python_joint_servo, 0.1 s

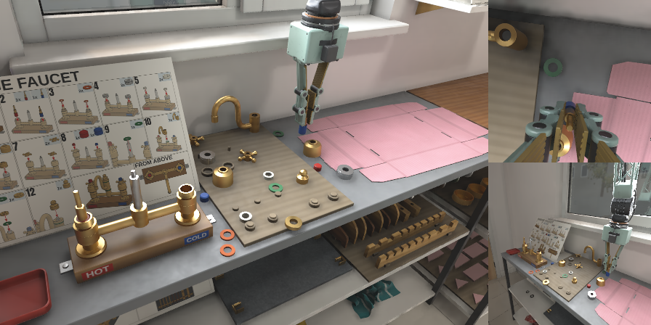R joints -2 53 105 0 22 2, 798 24 863, 1 0 -100, 0 -100 0, 13. Torso joints 231. Camera 109 617 1303, 71 -42 -56, -48 -87 5
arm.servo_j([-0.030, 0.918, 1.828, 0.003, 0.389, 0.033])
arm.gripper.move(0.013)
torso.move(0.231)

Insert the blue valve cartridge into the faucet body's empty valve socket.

arm.servo_j([-0.083, 0.886, 1.863, -0.003, 0.392, 0.089])
arm.gripper.move(0.009)
